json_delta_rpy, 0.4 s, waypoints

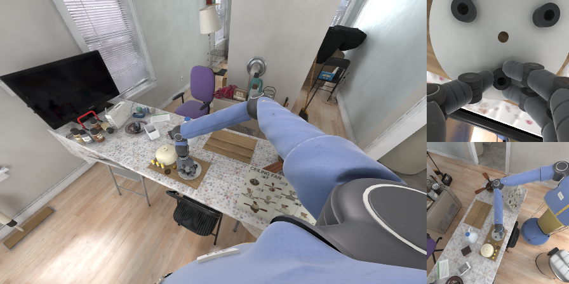R 710 -84 813, -1 1 -100, -43 -90 0, 8, tips 0 -15 175, 15 15 177, -15 16 177. Base. Head -23 46. Camera 133 -37 1699, 64 -27 -72, -39 -92 0

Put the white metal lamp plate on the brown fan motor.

{"arm": {"position": {"x": -30.1, "y": -121.3, "z": 71.6}, "rotation": {"roll": -0.9, "pitch": 0.1, "yaw": -12.2}, "grip": 0.00, "thumb": {"thumb_x": 0.0, "thumb_y": 28.7, "thumb_z": -15.9}, "index": {"index_x": 0.0, "index_y": -22.0, "index_z": -10.8}, "middle": {"middle_x": 0.0, "middle_y": -23.9, "middle_z": -11.0}}, "head": {"pan": 0.1, "tilt": 0.0}}
